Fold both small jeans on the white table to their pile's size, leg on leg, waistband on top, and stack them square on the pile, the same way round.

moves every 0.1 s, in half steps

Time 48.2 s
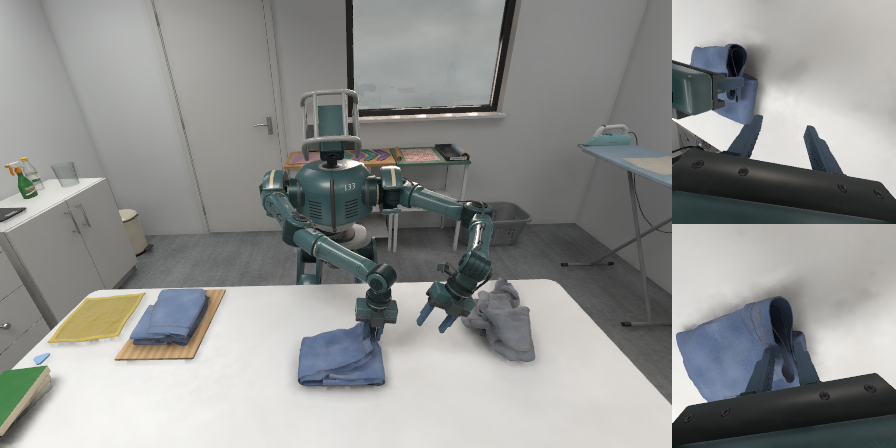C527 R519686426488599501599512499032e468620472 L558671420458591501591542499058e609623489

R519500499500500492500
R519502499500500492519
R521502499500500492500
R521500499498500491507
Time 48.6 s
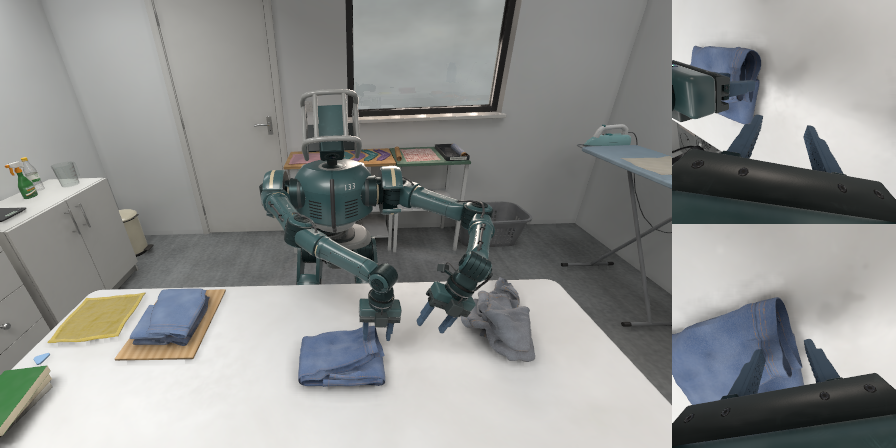C527 R523686426494600501600506499057e469621472 L558671420458591501591542499058e609623489

R523496500499500489500
R525494499499500489503
R523492498499500487500
R518490501501500488500
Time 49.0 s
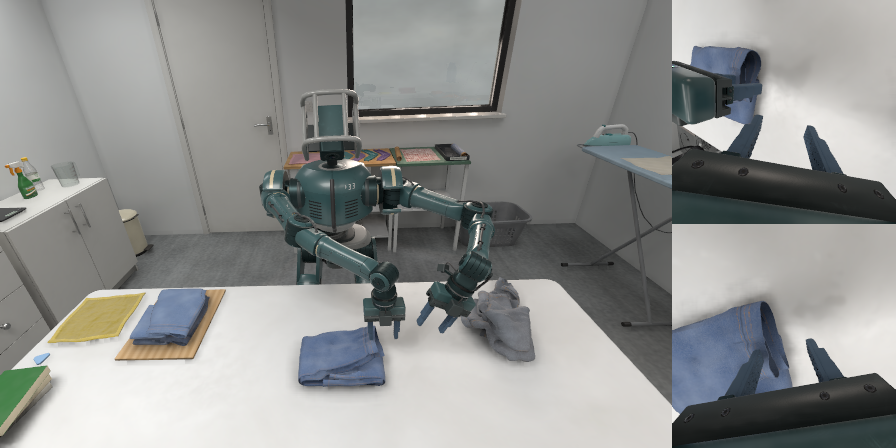C527 R528685426502600500600498499060e469621472 L558671420458591501591542499058e609623489

R506474500501500490500
R496458499500500492500
R486442498500500494500
R479434501500500494500
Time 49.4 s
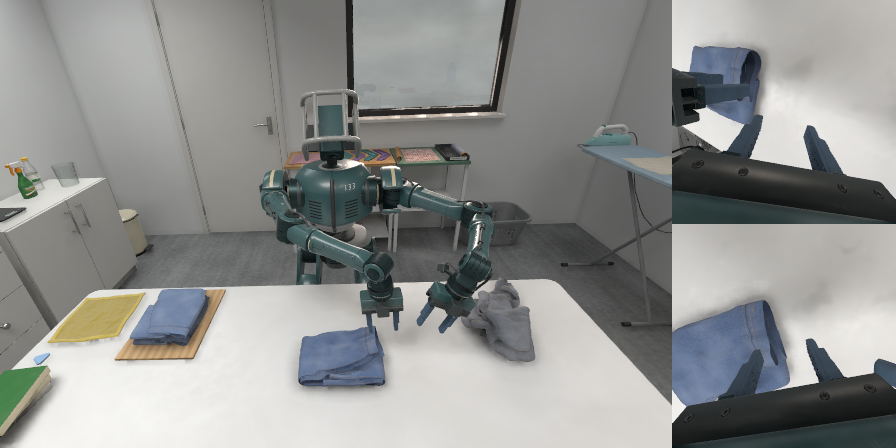C527 R527676425507600500600493499060e463616470 L558671420458591501591542499058e609623489

R475440501500500494500
R471454500500500494500
R469476500500500492500e447478490
R465492499500500492500
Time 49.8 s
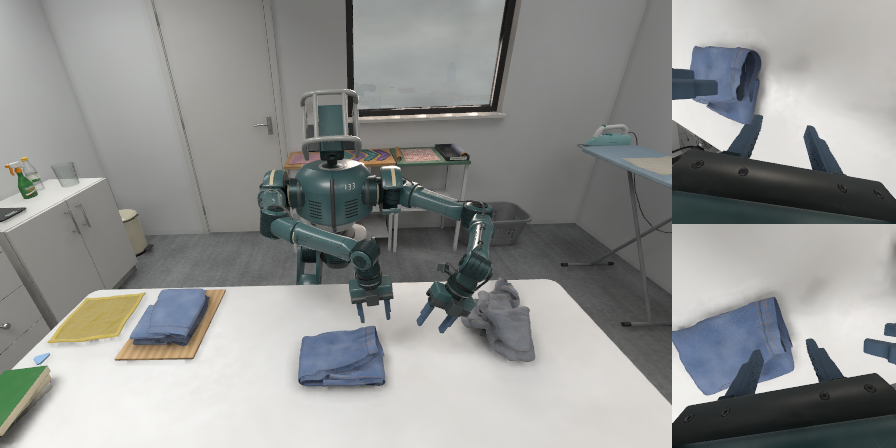C527 R521668426513599500599487499060e452610467 L558671420458591501591542499058e609623489

R459500499500500492500
R454502500501500490500
R449500499501502490500
R443500497501500490500
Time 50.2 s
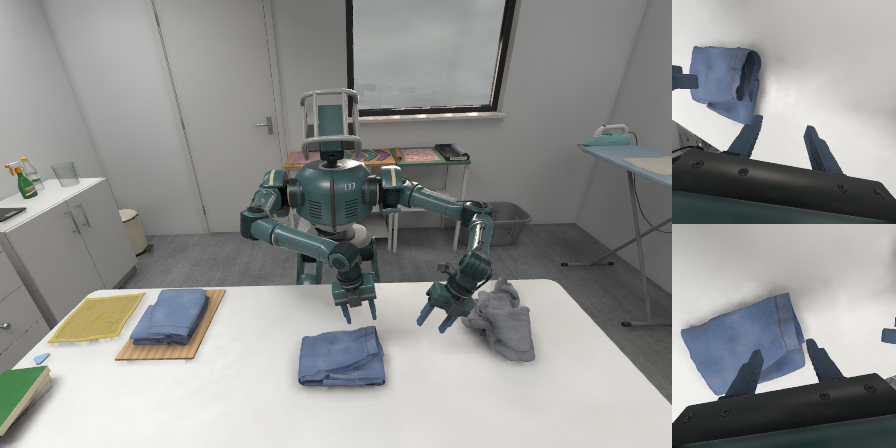C527 R511668425520598500598480499060e439609466 L558671420458591501591542499058e609623489

R436500497501500490500
R430500498500500492500
R426500497500500492500
R421500495500500492500
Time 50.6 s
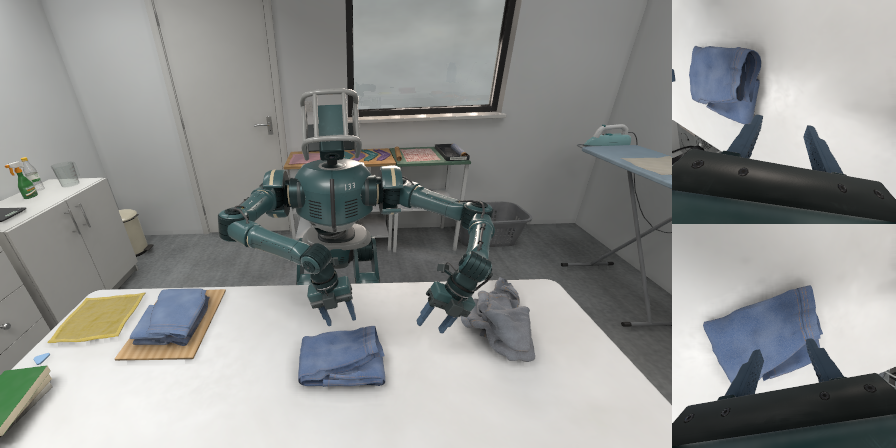C527 R496668425526596500596474499060e422611467 L558671420458591501591542499058e609623489

R414500495501500490500
R410500496501500490500e418504528
R404500495501500490500
R400500494500500492500
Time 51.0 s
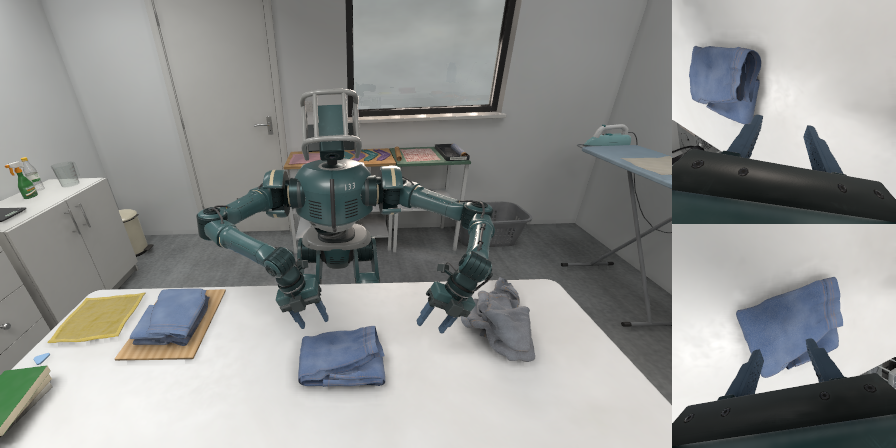C527 R477668424533594500594467499060e404612473 L558671420458591501591542499058e609623489

R396502495500500492500
R400502496500500492500
R435502497
R475500500501500498500
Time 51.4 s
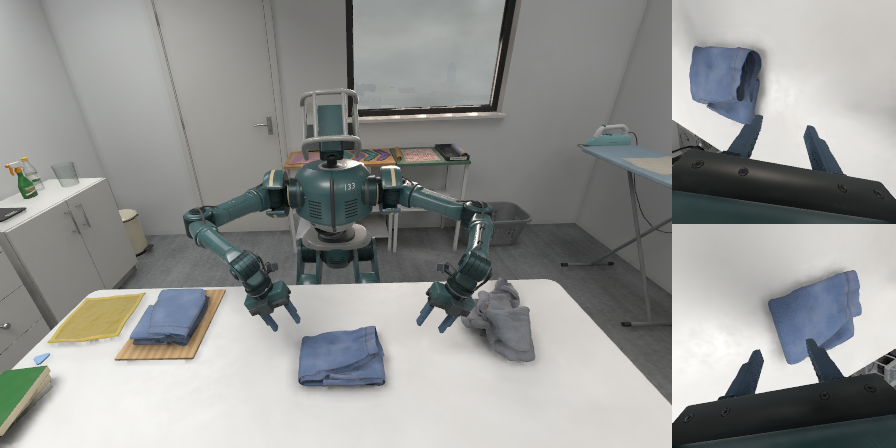C527 R460668423538592500592462499060e391615481 L558671420458591501591542499058e609623489

hold
hold
R501500498
hold
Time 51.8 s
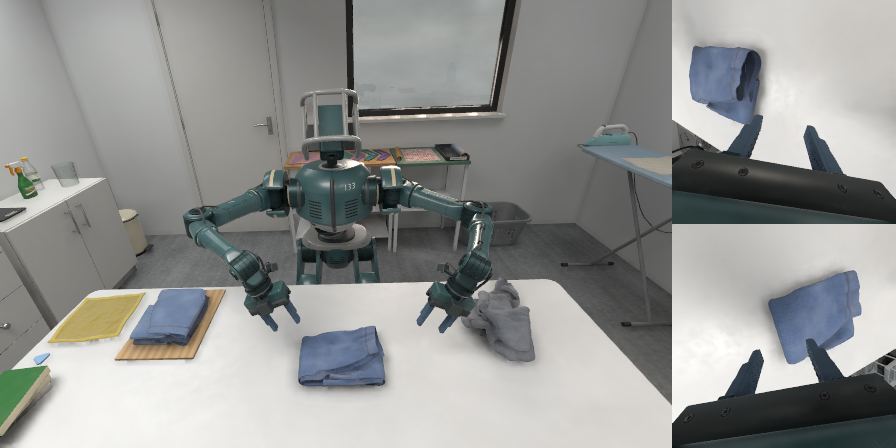C527 R460668423538593500593462499060e391615481 L558671420458591501591542499058e609623489

R504508499501500498503 L484506500499500502505
R511520499500500492500 L452516502501500504500
R515530500499500487503 L429524503500500508503
R515532500499500487500 L424526504499500510500e485510486
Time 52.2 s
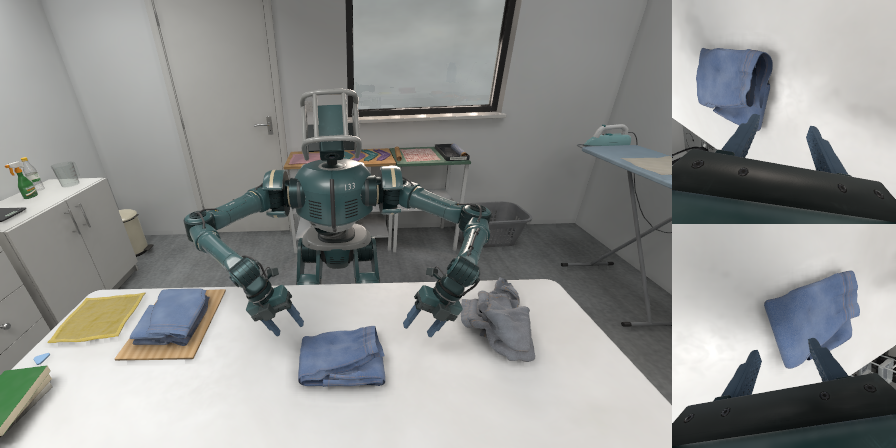C527 R462673423543590500590457499066e391618481 L547675420454589501589546499066e608625487

R516530500499500487503e500518500 L431526504499500510504e483514485
R517528498499502487500e500518500 L437522504502500509500e481514485
R517528498499502487504 L441524503501500511503
R515530500499500487500 L448526502499500510500
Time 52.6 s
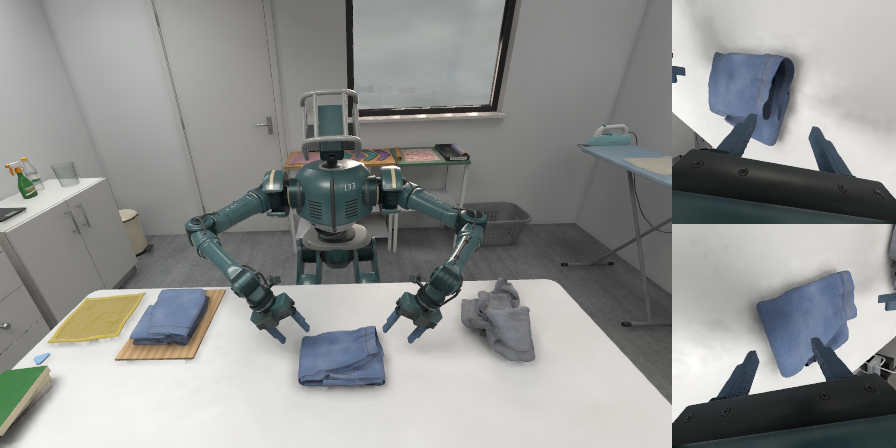C527 R466679422551586500586449499073e391622481 L534680421448585502585552499073e604627484

R515526500499500487503 L456524503499500510503
R513524499499500487500 L464524503500500508500
R513524499501500490500 L471522500500500508500
R510526501 L477524500
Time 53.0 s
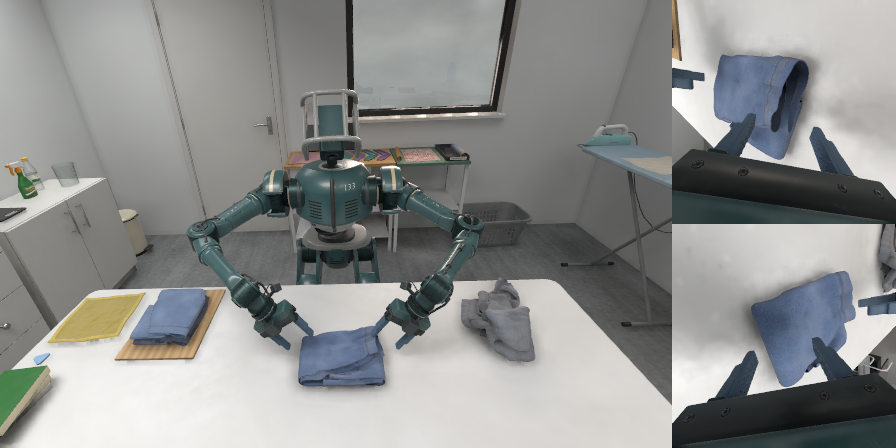C527 R469684422558582500582442499076e391628482 L527685421443582502582557499076e601632483

R512526501 L484524500
R510526501 L485526500
R508524500 L485524500
R508524500 L487522501
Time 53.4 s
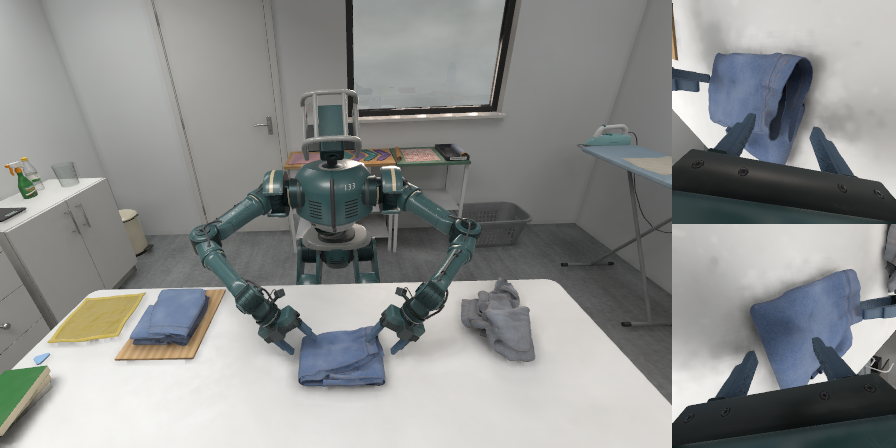C527 R471689423558582500582442499076e392630481 L524690421443582501582557499076e599634482

R508524500 L491524502
R508522500 L494524500
R506516500 L496518499
hold
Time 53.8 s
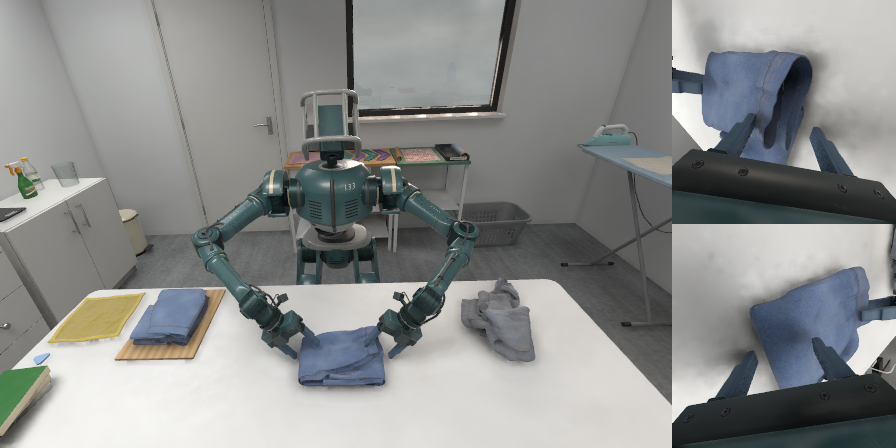C527 R472693423558582500582442499076e394633480 L522693421443582501582557499076e598637481

hold
hold
R504504499500500500494 L498506499500500500494
R506506500 L494506500
R508506500500500500494 L490508499500500500494
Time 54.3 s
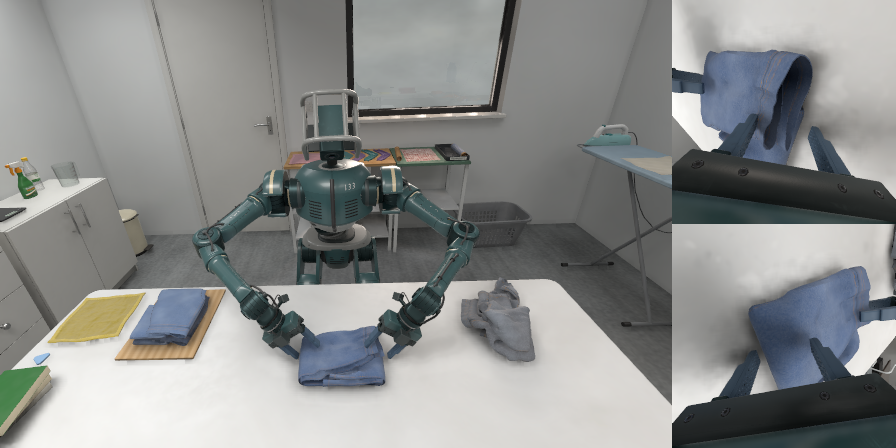C527 R473694423558582500582442499070e395633480 L522694421443582501582557499070e597637481

R509504498500500500494 L487506501500500500494
R509504498500500500494 L485508500
R508504500500500500494 L490506499499500502494
R508504500500500500494 L487508501
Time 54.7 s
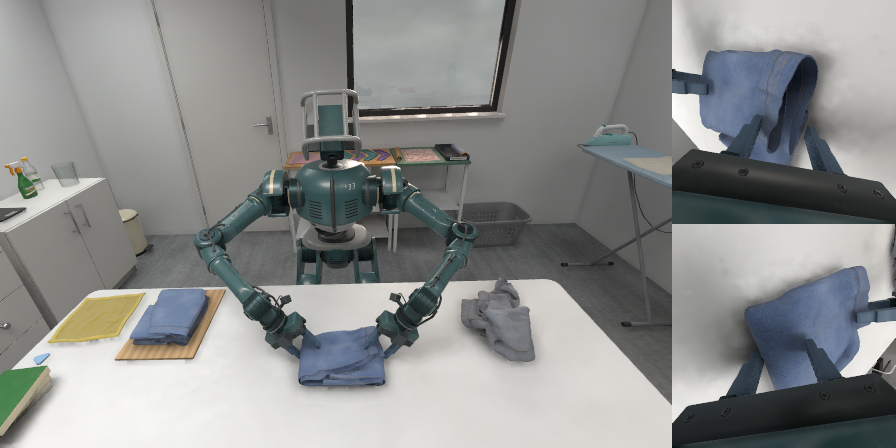C527 R475695423558582500582442499058e396633479 L520695421443582501582557499058e596637480

R508504500500500500494 L490506499499500502494
R509504498500500500494 L485508500
R509506498500500500494 L488506499500500500494
R509506498500500500494 L485508500e491498494
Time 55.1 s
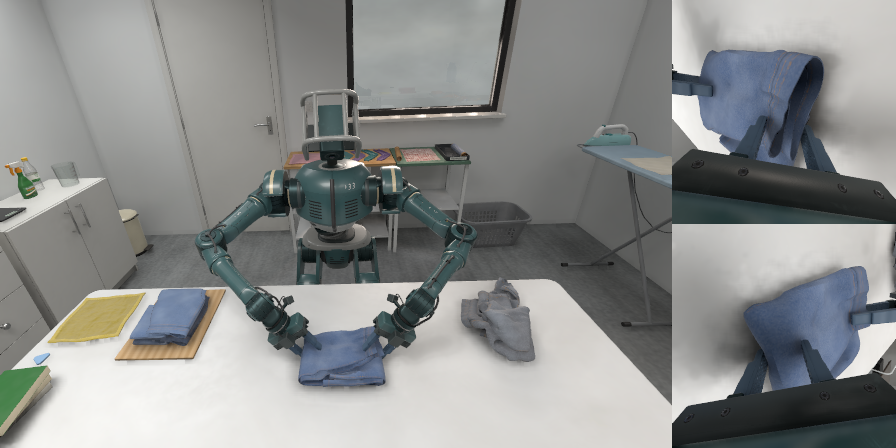C527 R476696422558582500582442499046e397634479 L518696421443582501582557499046e595638480

R508504500500500500494 L488506499499500502494e493498494
R508504500500500500494 L485508500
R508504500500500500494 L488506499499500502494
R509504498501500498494 L487508501
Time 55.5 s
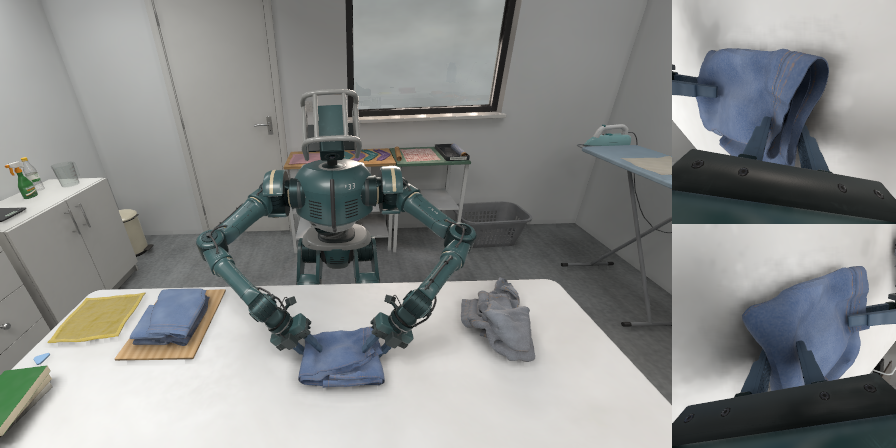C527 R478696423557582500582443499034e398634478 L517696421443582501582557500035e594637479

R506506500501500498494 L490508499499500502494
R504504499500500500494
R502504501500500500494 L496506499499502502494
R500502500500500500494
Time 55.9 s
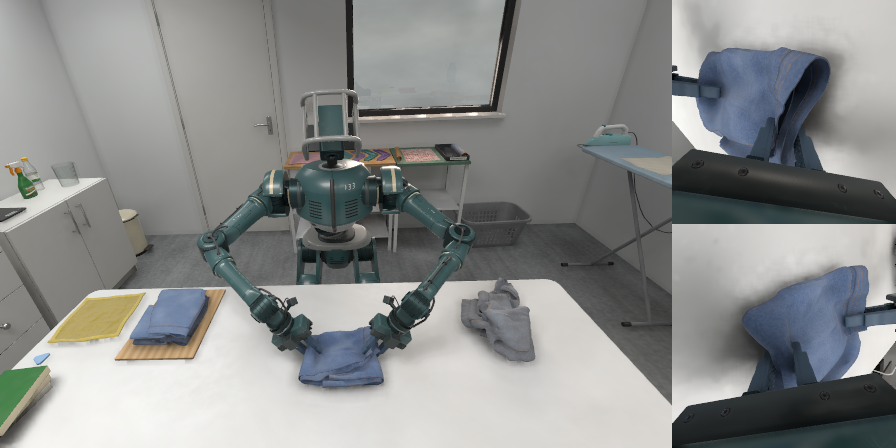C527 R479697422558582500582442499023e399635478 L515697421443582501582557499026e594638479

L500504500500500500494
hold
R500502500500500500494
hold
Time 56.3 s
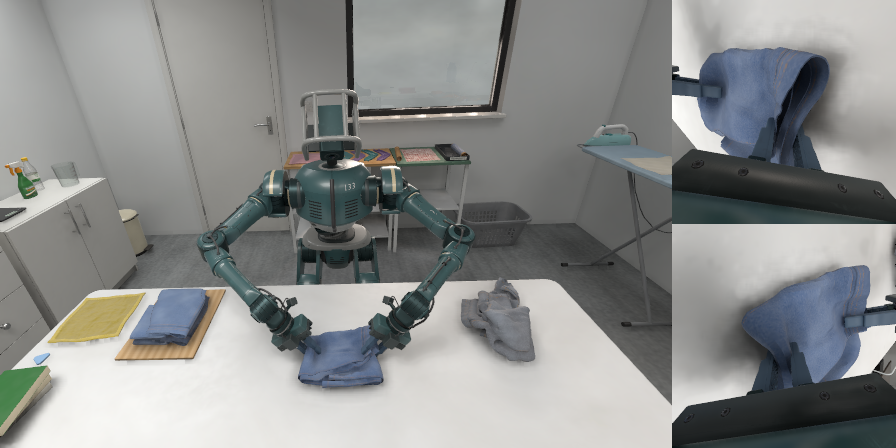C527 R479697423558582500582442499016e398635478 L515697421443582501582557499023e593638479

R500502500500500500494 L502504501501500498494
hold
L504506499501500498504
hold
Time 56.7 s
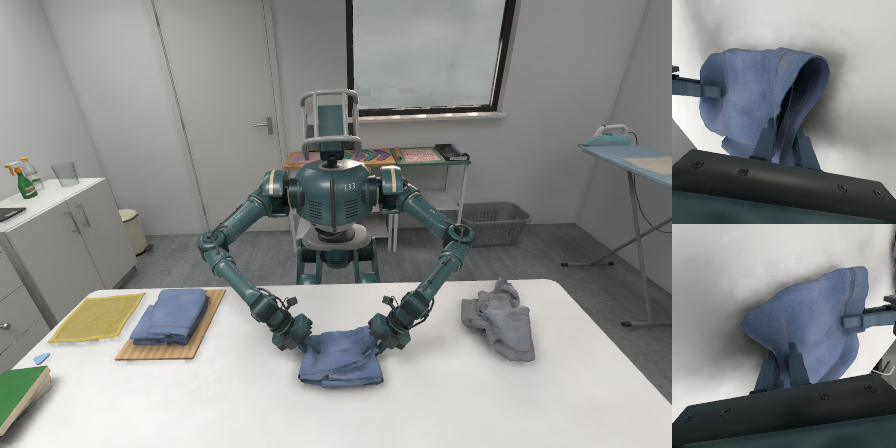C527 R479696423558581500581442499013e398635478 L515697421442582501582558499022e593638479

R498506499502500501496
R499506498502500501504
R498506499499500502504
R498506499
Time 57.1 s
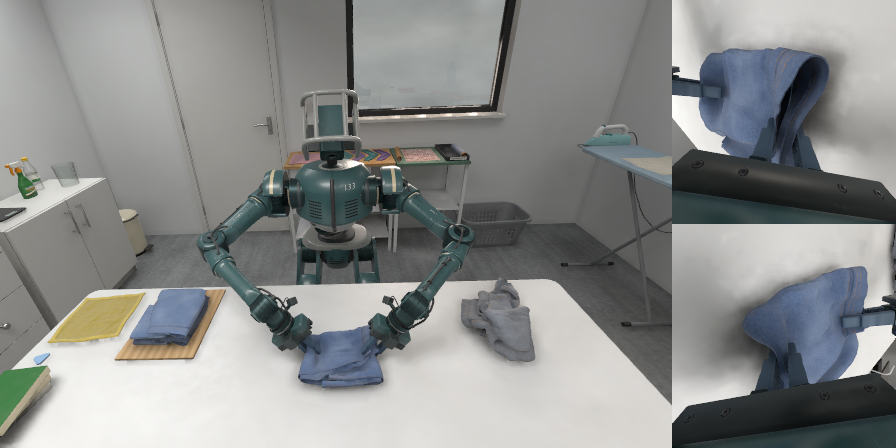C527 R479696423558581500581442499011e398635478 L515697421442582501582558499022e593638479

hold
hold
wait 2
R498490501 L506488502
R498472501502502501500 L506472502
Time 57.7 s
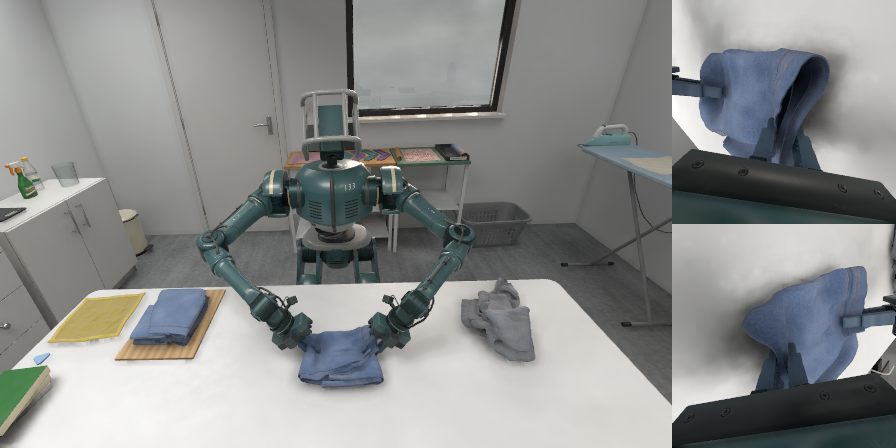C527 R479695423558581500581442499010e398634478 L515695422442582501582558499022e594638479

R498460501502502501504e492474500 L506460502
R499458504e492470500 L508458502500502500504
R498460506499502502500 L508456502
R498464508 L508460502
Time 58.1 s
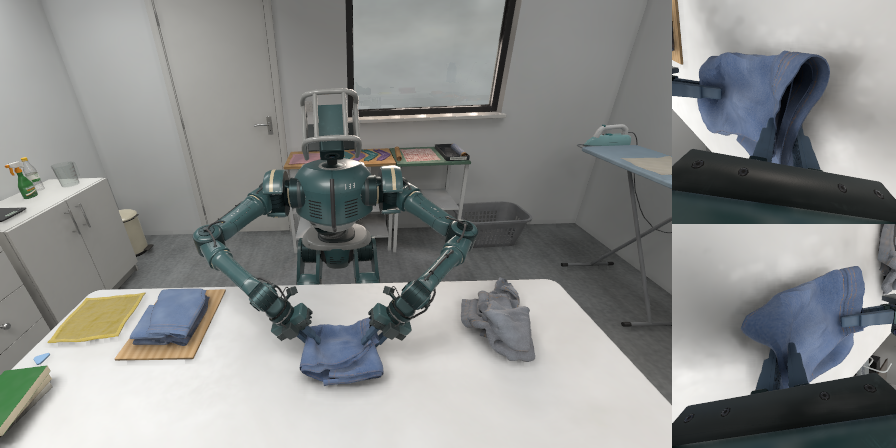C527 R479687424558581499581442498010e396629478 L515687422442582502582558498022e595634479

R498466508 L509464505501500498500
R500470508499502502500 L509468505501502498500
R501472513502510501500 L510470501500510500500
R503474521502518501500 L512472495500518500500
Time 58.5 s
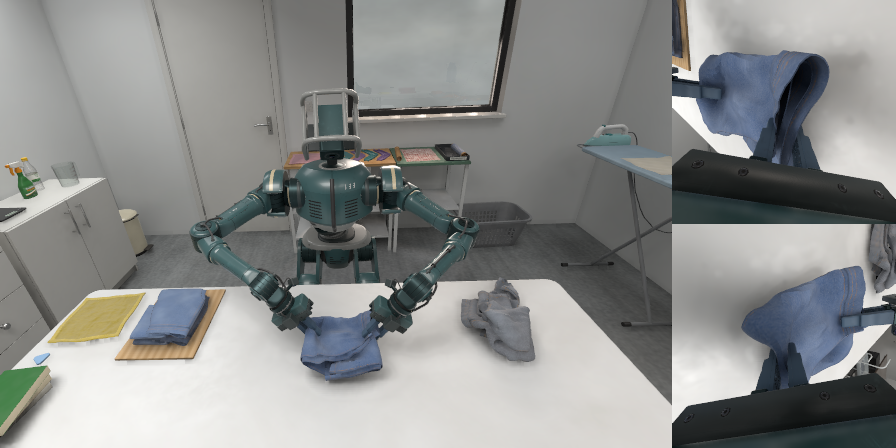C527 R480681426558581497581442494010e394626479 L516682423443582505581558494021e596632479

R505476526499524502500 L512474493500522500500
R509478527499524502500 L516474496498524499500
R513478528502524501500 L518474496498524499500
R514478531502524501500 L519474497498522499500
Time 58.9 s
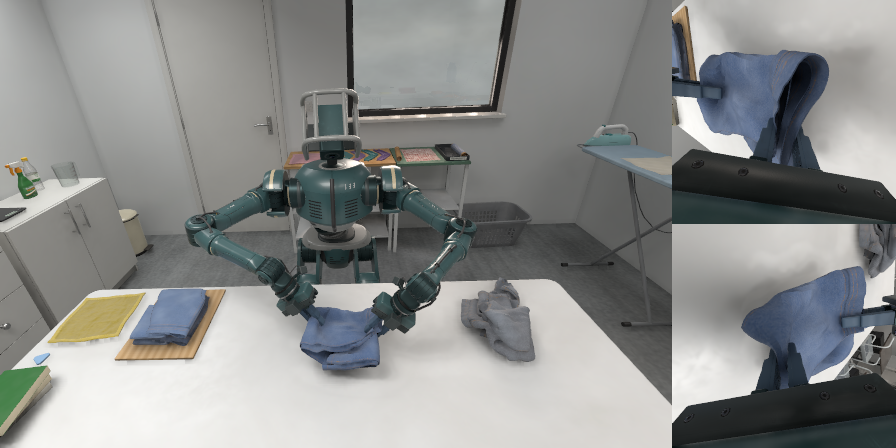C527 R483676432557581487579442481010e391621481 L518677423444582515579558480021e593630477

R518478532499526502500 L521476499500522500500
R520480534501526502500 L522476502501524498500
R524480535501524502500 L526478503499524498500
R526482536502524501500e512468493 L526478503498524499500
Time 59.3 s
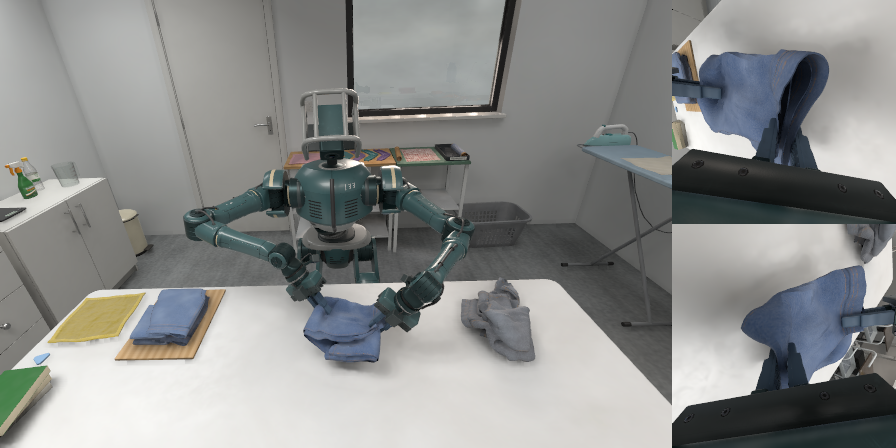C527 R488672439554581477575442468010e390616481 L521673424447582524575558467018e590629475

R529484539502524501500e517472490 L529478506500522500504e497482495
R531484539501526502500 L531478506501522498500
R535486540501526502500 L533480509499522498500
R536488543501524502500 L535484509499524498504
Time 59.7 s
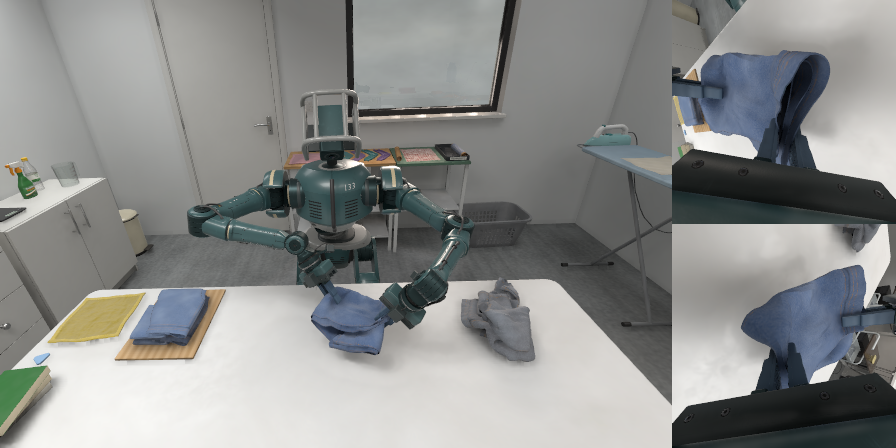C527 R496669446549581468568442455010e395612478 L525670427452581533568558455015e589627474

R538488543501524502500 L536484512498524499500
R539488546501526502500 L536484512498524499504
R541490546501526502500 L538486514498522499500
R543494547501526502500 L539490515499522498500
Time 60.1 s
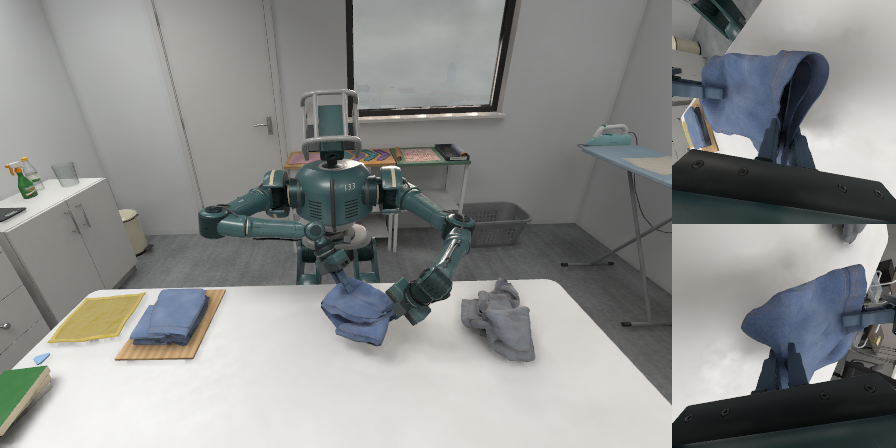C527 R505667455543581460559442444010e406611473 L530668430457581541559559445014e590626474

R547496550504524501500 L541492517497524497500
R545496549504522501500 L539494517496522499500
R526498534501516502500 L529494508498514499500
R508500517
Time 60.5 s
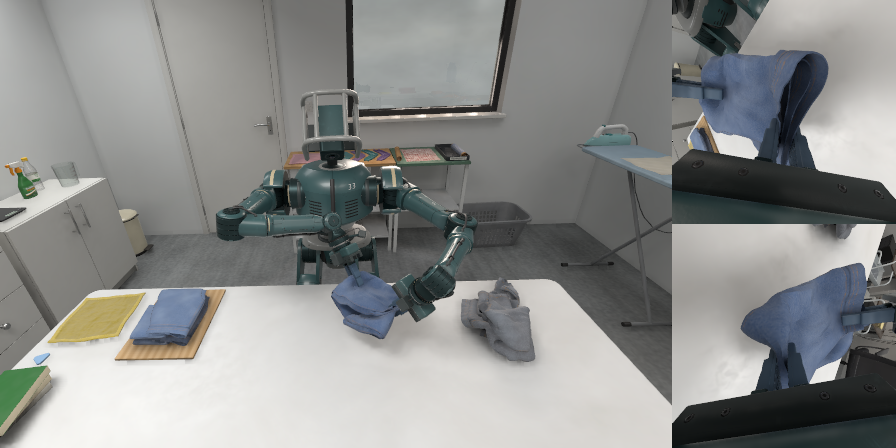C527 R514667462537581455552441437010e420610468 L535668434463581546551559438014e592625475

L510496494
R494500507504500501500 L510496494497500497500
hold
hold
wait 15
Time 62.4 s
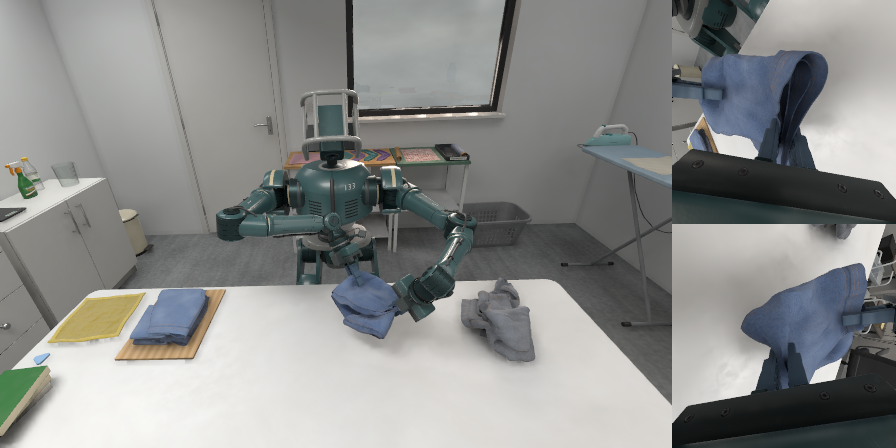C527 R514667462538581455551442437010e421610468 L535668434463581546551559438014e592625475

hold
hold
hold
R497500505 L510496494
R497500503 L507496496
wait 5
B500498497
